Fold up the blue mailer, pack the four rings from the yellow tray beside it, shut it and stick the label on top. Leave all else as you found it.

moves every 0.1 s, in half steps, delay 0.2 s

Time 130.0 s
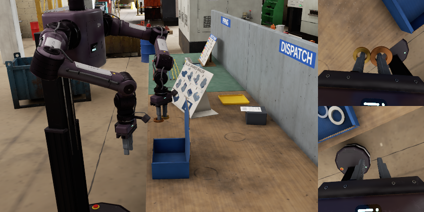C520 R459658545500600500473500404031e401557511 L494660637501600500427501432028e492565705

B499494503
B500493504
B500492504
B499491505
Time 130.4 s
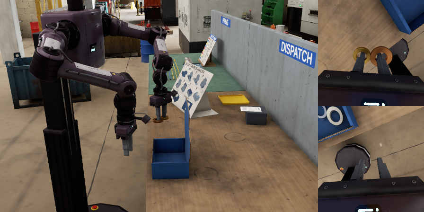C520 R459658543500600500474500403031e401557509 L493660635501600500427501431028e490565704

B499490505
B499489505
B499489506
B500488507
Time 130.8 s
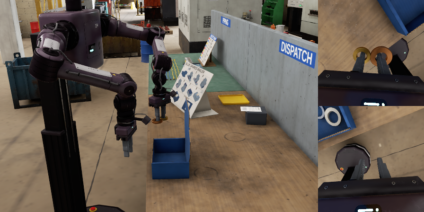C520 R459658540500600500475500403031e402557505 L492660633501600500428501430028e488565702

B500488507
B499487507
B499486507
B499485507
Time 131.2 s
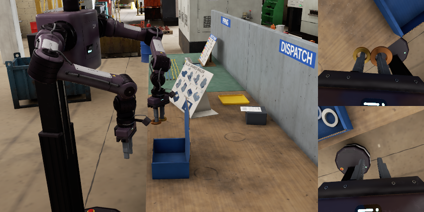C520 R460658537500600500477500403031e403557501 L491660630501600501430501429028e485565699

B499485508
B499485508
B499485508
B499484508
